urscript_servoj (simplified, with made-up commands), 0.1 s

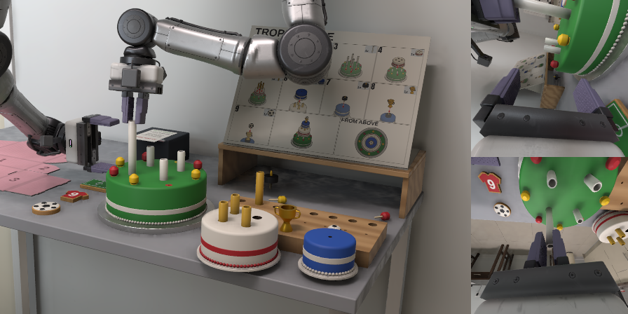R joints -25 6 -66 117 -9 -101 -92, 14 63 200, -18 10 -98, -43 -90 -1, 14. L joints -3 21 -40 68 103 -96 -37, 148 96 110, -64 -77 0, 0 0 -100, 94. Torso joints 607. Base. Camera -1219 235 465, 92 -29 -26, -29 -96 4
right: servoj([-0.4300, 0.0972, -1.1545, 2.0378, -0.1529, -1.7550, -1.6059])
right: rq_move(216)
left: servoj([-0.0447, 0.3686, -0.7052, 1.1882, 1.7998, -1.6802, -0.6423])
left: rq_move(0)
set_torso([0.607])
set_base([0.000, 0.000, 0.0000])

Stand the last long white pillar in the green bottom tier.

right: servoj([-0.4221, 0.1047, -1.1459, 1.9918, -0.1394, -1.7056, -1.6027])
right: rq_move(230)
set_base([0.000, 0.000, 0.0001])
